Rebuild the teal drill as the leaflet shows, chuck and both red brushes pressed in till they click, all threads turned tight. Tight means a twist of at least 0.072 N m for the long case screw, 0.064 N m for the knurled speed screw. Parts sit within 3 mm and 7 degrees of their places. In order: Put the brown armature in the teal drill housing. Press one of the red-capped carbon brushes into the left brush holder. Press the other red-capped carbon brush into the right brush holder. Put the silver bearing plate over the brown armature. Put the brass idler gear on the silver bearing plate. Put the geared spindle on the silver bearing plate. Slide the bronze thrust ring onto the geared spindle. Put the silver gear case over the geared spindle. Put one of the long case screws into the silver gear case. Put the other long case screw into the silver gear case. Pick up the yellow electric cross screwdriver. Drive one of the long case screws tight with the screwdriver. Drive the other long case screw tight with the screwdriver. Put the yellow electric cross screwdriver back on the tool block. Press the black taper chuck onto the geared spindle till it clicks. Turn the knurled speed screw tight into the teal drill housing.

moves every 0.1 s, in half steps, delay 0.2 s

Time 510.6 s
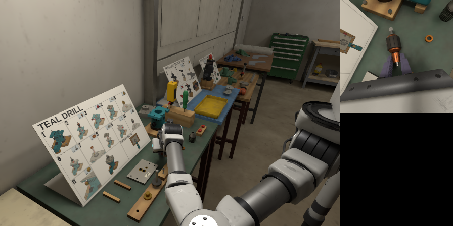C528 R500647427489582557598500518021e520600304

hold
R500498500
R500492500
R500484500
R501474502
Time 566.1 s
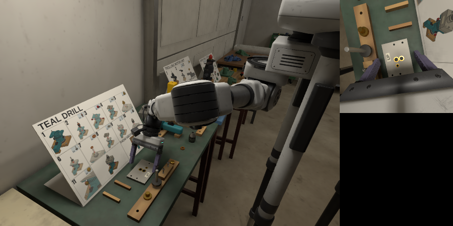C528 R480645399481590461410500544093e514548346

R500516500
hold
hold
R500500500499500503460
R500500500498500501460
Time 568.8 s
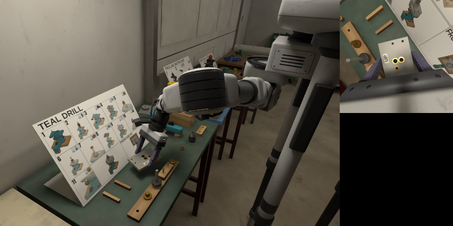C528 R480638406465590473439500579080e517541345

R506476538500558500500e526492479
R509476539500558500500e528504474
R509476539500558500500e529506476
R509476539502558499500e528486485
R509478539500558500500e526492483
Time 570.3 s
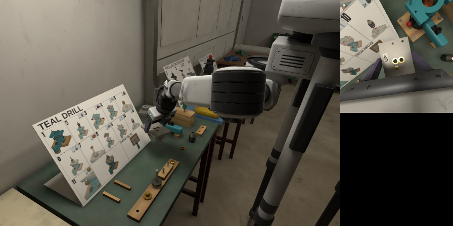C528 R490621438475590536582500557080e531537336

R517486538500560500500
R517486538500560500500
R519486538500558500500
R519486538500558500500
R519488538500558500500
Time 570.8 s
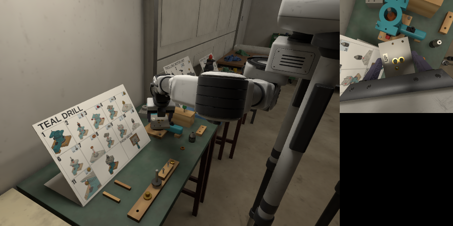C528 R494617448498590544600500506080e525540339

R518492540500554500500
R517492543503546501500
R515496537502532499500
R512498530500518500500
R507498517
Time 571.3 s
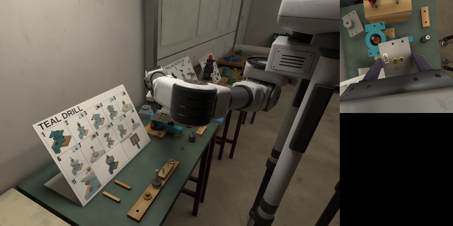C528 R499615459518590541591500459080e513548347

hold
hold
hold
hold
R496500512500502500500
R489498528
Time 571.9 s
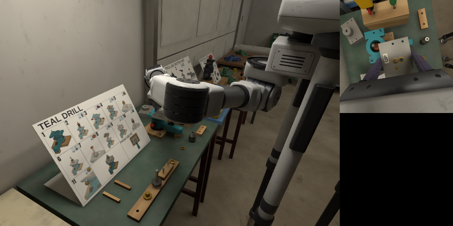C528 R501615462520590539589500455080e509549351

R483498543
R479498556
R477500561
R476500559503502501500
R480498549
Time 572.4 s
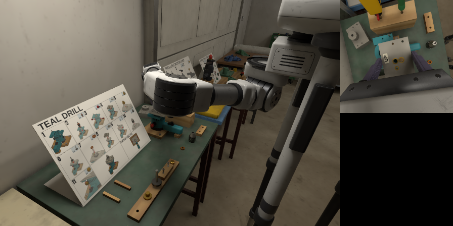C528 R497615472520590539589500454080e503549359

R488498535
R494498517
R498498505
hold
hold
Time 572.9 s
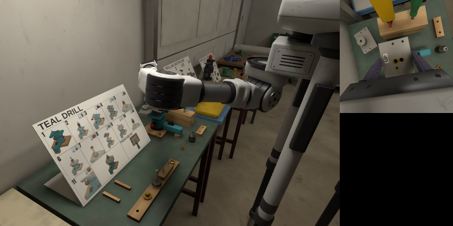C528 R494615482520590540588500453080e497551370

R500500500
R500506500
R500510500
R500510500
R500510500
R502510499
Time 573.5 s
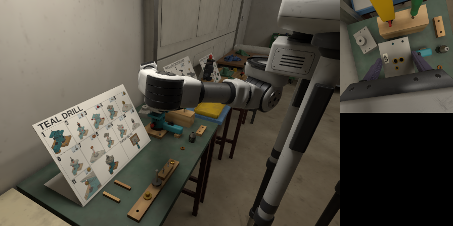C528 R493617482520589540588501453080e497551370

R502510499
R500510500
R500510500499500498500
R500510500
R500510500
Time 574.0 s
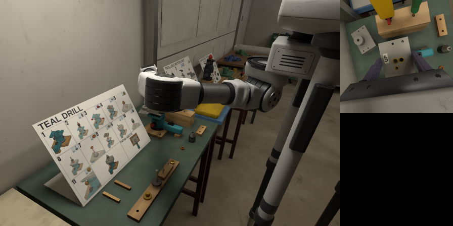C528 R494620482521589540588500453080e497553370

R500510500
R500508500
R499504498
hold
R500500500
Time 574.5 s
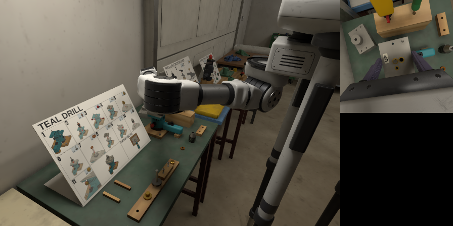C528 R494622482521589539588500453080e497554371

hold
R500502500500500500514
hold
hold
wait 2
R500494500
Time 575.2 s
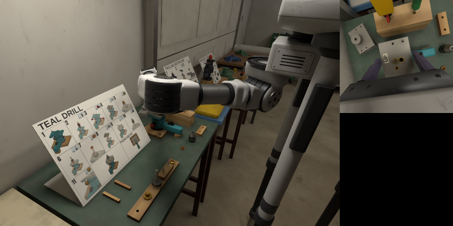C528 R493623482521590539588500453093e497554370

R500486500
R500476500
R500468500
R500470500
R500480500
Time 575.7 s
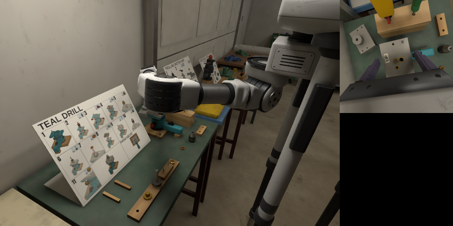C528 R494620482521590539588500453094e497553370

R500488500
hold
hold
hold
hold
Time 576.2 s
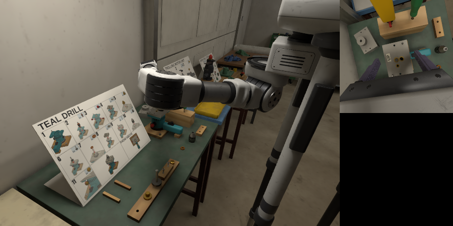C528 R493615482521590539588500453094e497551370

R496500501 B499499500
R492500501 B497498500
R489500500 B495498500
R487500501 B493497500
R481500501 B491496500
R477500502 B490495500
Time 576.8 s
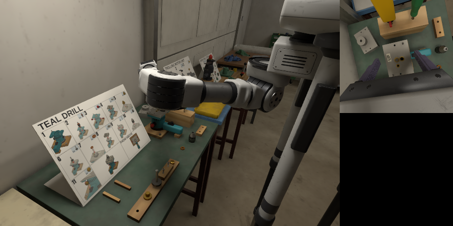C528 R493615482521590539588500453094e498551370

R477500502 B489494500
R472500500 B488494500
R470500501 B487494500
R470500501 B486493500
R468500502 B485493500
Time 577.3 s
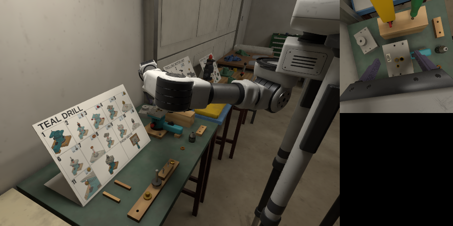C528 R493615482521590539588500453094e504552371

R469500504 B485493500
R468500502 B485493500
R468500502 B486493500
R470500501 B487493500
R473500502 B487494500
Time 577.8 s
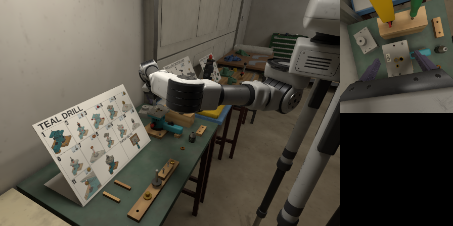C528 R494615482521590539588500453094e511554373

R473500502 B488494500
R477500501 B489495500
R479500502 B491496500
R483502500 B492496500
R487500501 B494497500
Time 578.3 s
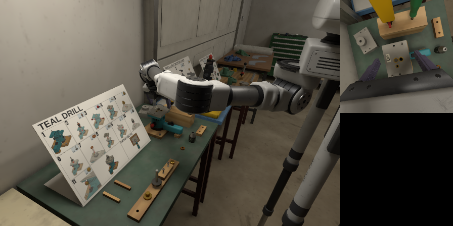C528 R494615482521590539588500453094e517555375

R492500501 B496498500
B498499500
R497502499
hold
hold
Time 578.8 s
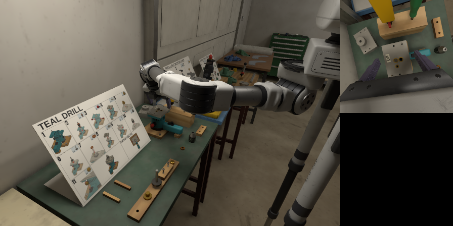C528 R494615482521590539588500453094e520556376

R500490489500494500497
R499478475503484501500
R496464452503472503500
R494456431503462503488
R494456414505456502500
R493462406505454502493
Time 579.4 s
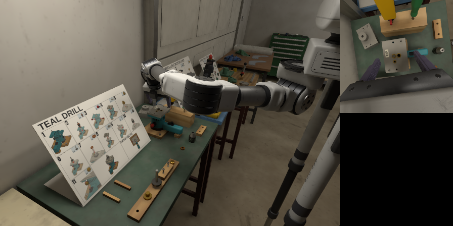C528 R493611476515589542593502464091e523553369

R493468402505454502500
R493474402505454502494
R492482398505452502500
R493488395505452502493
R493494395505454502500
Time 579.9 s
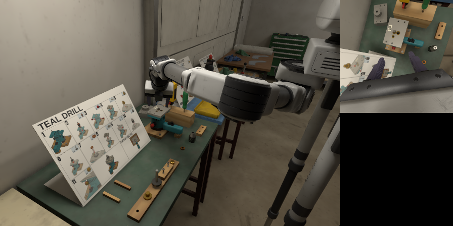C528 R491601452493587549600505506066e541543345

R493500395505454502493
R493506395505452502500
R494512393505452502493
R494520393505454502500e580512462
R493526395505454502493e571520468
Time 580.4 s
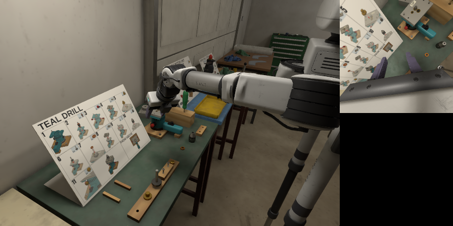C528 R489600423470584545587505548052e565537329

R493534400505452502500e564510477
R495542401503452503497e556502484
R497552405503452503500
R496560409503452503500
R496568418505454502500
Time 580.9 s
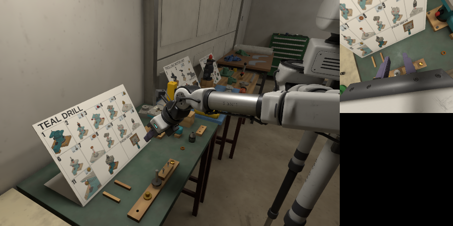C528 R487608396451581532559504581035e584539321

R497574426505456502500
R498580434503462503500
R498578447501470502500
R499562464500482500500e502546495
R499542481500492500500e496520500
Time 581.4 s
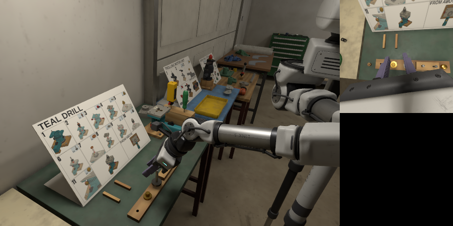C528 R486626375440579513522500598035e592552317

R501520491e498510501
Re502504499
R500500500
hold
hold
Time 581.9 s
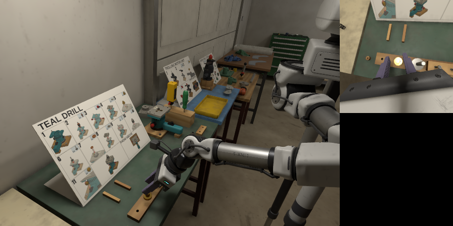C528 R486636369439579508514500599035e592559316

hold
R500506500
R500516500
R500526500
R500532500
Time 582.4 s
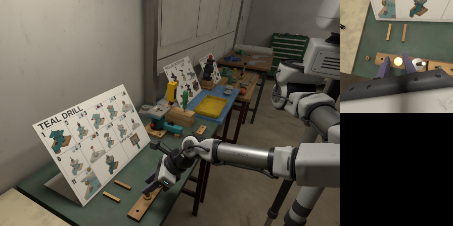C528 R486637369439579508514500599035e592560316

R500528500
R499520498
hold
R500502500
hold
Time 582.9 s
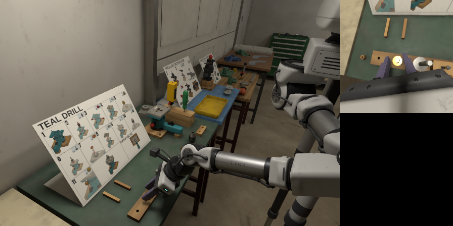C528 R486644369439579508514500599035e591566316

R500500500500498500465
hold
hold
hold
hold
hold
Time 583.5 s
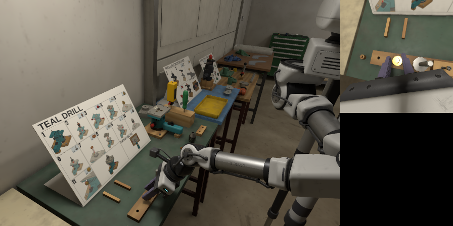C528 R486644369439579508513500599021e591566316

hold
hold
R500490500
R501478502
R500460506500502500500
R501442513500504500500e497448503
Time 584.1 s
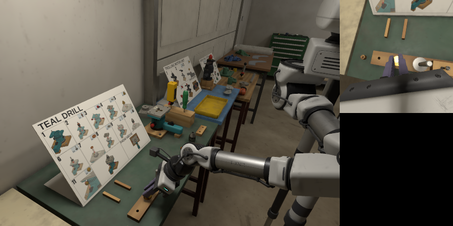C528 R485642369439579508513500599012e591566316

R501428530500506500500e491436506
R501422547502508499500e488434507
R499422563500510500500e480442508
R500430575500512500500e470452512
R500440588500512500500e459462516
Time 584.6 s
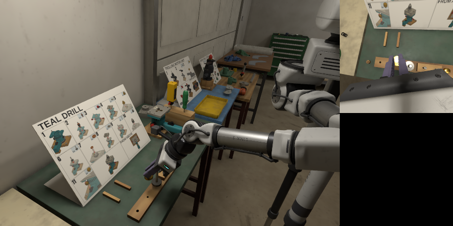C528 R486625377440579511518500598012e590552317

R500450592500512500500e451472517
R500458597500512500500e442478521
R501466601500512500500e433480526
R501474605500512500500e427486529
R501480605503512501500e425496534
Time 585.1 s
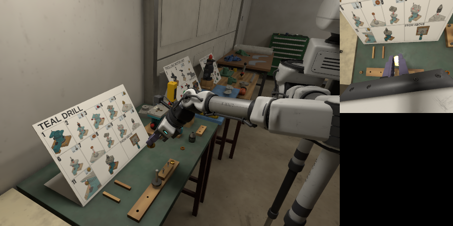C528 R486611401441579517529500596012e578543322

R501486605503512501500e423498539
R501490605500512500500
R499494608500512500500
R501500607500512500500
R501504607500512500500
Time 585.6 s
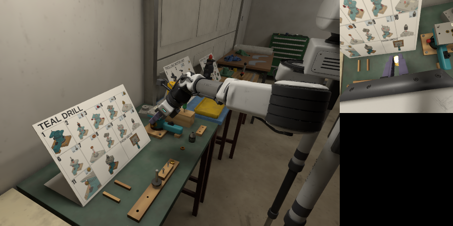C528 R487607429443579524539500592012e558541332

R501506607500512500500
R501508607501512502500e428506578
R501510605501510502500
R501512601500508500500
R502514592502508499500
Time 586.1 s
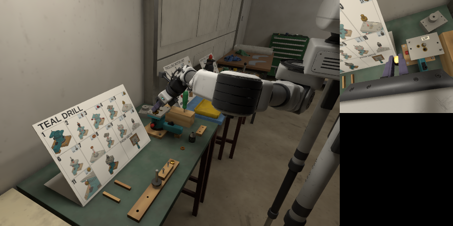C528 R488608458446579530549500587012e536543351

R501512568
R501508545500502500500
R501504523
hold
hold
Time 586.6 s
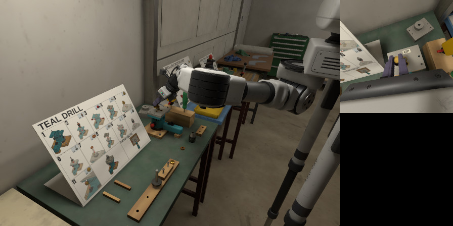C528 R488611477448579532552500585012e525547368

hold
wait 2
R500502500
R498508501
R498512501
R500512500
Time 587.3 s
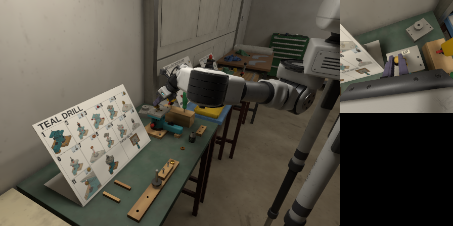C528 R488612477448579532552500585012e524547369

R500510500
R500510500
R500512500
R502512499
R500510500
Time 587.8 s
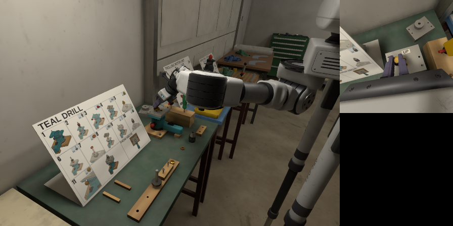C528 R488615477448579532552500585012e523549370

R500508500
R500506500
hold
hold
hold
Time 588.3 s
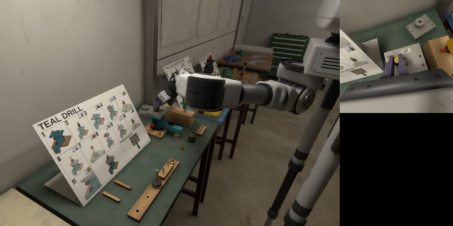C528 R488617477448579532552500585012e523551370

R500500500500500500514
hold
hold
hold
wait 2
R500496500e501488504
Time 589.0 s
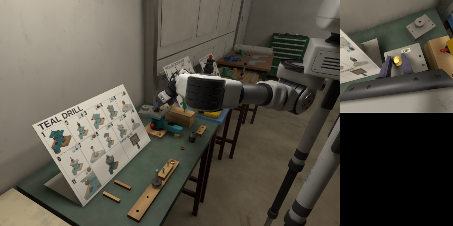C528 R488617477448579532552500585026e523551370

R500488500e502482506
R501476491500498500500e507482491
R501464476500494500500
R502464450500488500500
R503472426500482500500
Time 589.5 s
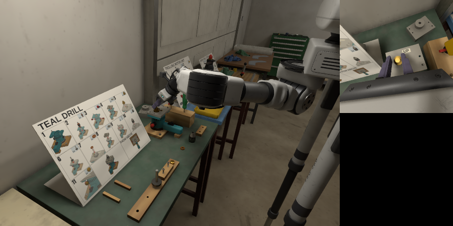C528 R488614476447579532551500586026e524548370

R506486405500478500503
R506496396498474501500
R506504395498474501500e550490435
R506508395500474500500e555490438
R505512393499474498500
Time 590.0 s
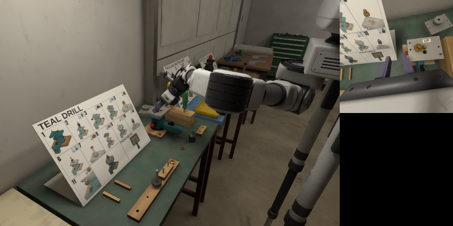C528 R489609454442579521534500594029e533544355

R505514393499474498500
R506518395500474500500
R508520394500474500500
R508520396498476501503e565502453
R506522396498476501500e565500457
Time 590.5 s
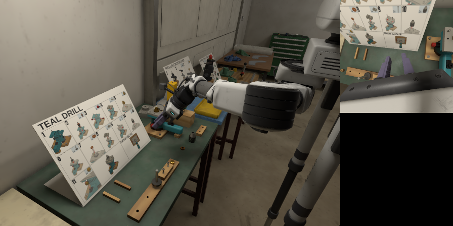C528 R490613425439579507511500599029e549543338

R506526396500474500500e564506462
R506528396500474500500
R508530400499476498500
R506532407499480498500
R506530422500486500500
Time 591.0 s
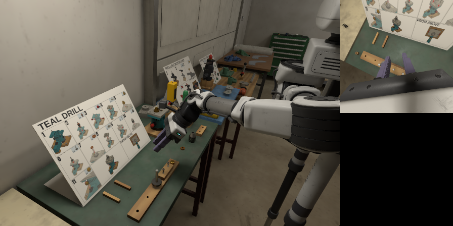C528 R492619397439579493488500599032e567546326

R504524445498492501500
R503514469
R502508488500498500500
hold
hold
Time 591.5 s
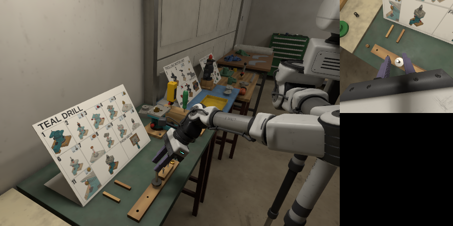C528 R493625382440579487479501598032e578549320

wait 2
R498506501e494496502
R498514501
R501524502500502500500
R501532502
R500534500
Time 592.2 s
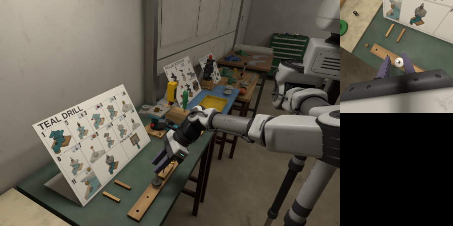C528 R492628382440579487479500598032e578550321

R500534500
R501526502
R501516502
hold
hold
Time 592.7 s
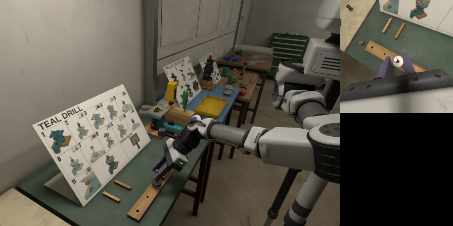C528 R492636382440579487480500598032e576556320

R499500498500500500468
hold
hold
hold
hold
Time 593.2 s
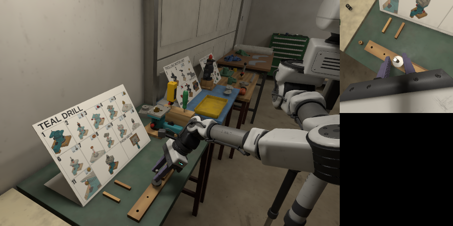C528 R492636382440579487480500598032e576557320

hold
hold
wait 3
R500492500
R501480502
R500462511500502500500
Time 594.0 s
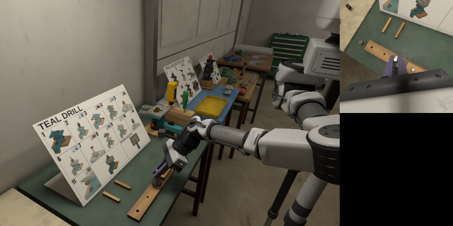C528 R492636382440579487480500598009e576557320

R501450523500506500500e496458506
R500442543500512500500e485452512
R499440563500518500500e476456516
R499444580500522500500e465464520
R498448589500524500500e456468526
